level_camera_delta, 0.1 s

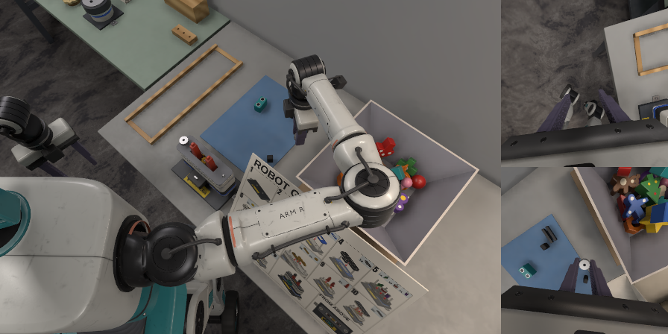R 81 802 467, 0 100 0, 14 0 -99, 25. L -521 781 374, 0 100 0, 76 0 65, 70. Base. Camera 900, -6 90 42, 100 7 0

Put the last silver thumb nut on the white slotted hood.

R496487498500490500475 B500500500
